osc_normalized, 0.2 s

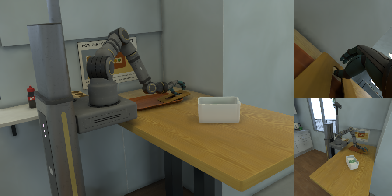R 589 100 -8, 71 -8 -70, 69 -8 72, 30, tips 13 18 104, 17 60 105, 3 61 105. Base. Camera -459 -1183 414, 52 81 -26, 83 -55 -6

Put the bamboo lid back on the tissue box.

[0.058, -0.009, -0.014, -0.009, -0.012, -0.001, 0.26, 0.000, 0.000, 0.000, 0.000, 0.000, 0.000, 0.000, 0.000, 0.000, 0.000, 0.000, 0.000]
